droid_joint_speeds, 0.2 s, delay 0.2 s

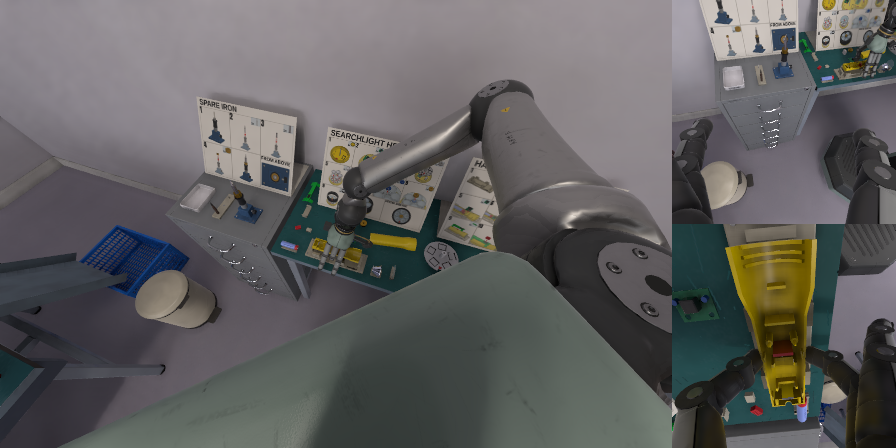R joints 87 40 -125 114 -46 -17 19, 430 -159 57, 8 15 -98, -74 67 4, 34, tips 0 -27 145, 23 83 144, 0 25 146, -23 83 144. L joints 45 100 -45 93 -53 53 137, 482 484 400, 42 -70 -58, -86 -51 0, 126, tips 0 76 145, 23 -102 129, 0 -74 147, -23 -102 129. Torso joints 814. Base. Head -23 57. Camera 118 -25 747, 49 -21 -84, -39 -92 0

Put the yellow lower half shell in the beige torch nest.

[-0.03, -0.01, 0.00, -0.04, 0.03, 0.00, -0.03, 0.85, 0.000, 0.000, 0.000, 0.000, 0.000, 0.000, 0.000, 0.000, 0.000, 0.000, 0.000, 0.000, 0.00, 0.00, 0.00, 0.00, 0.00, 0.00, 0.00, 0.00, 0.000, 0.000, 0.000, 0.000, 0.000, 0.000, 0.000, 0.000, 0.000, 0.000, 0.000, 0.000, 0.000, 0.000, 0.000, 0.00, 0.00, 0.00]
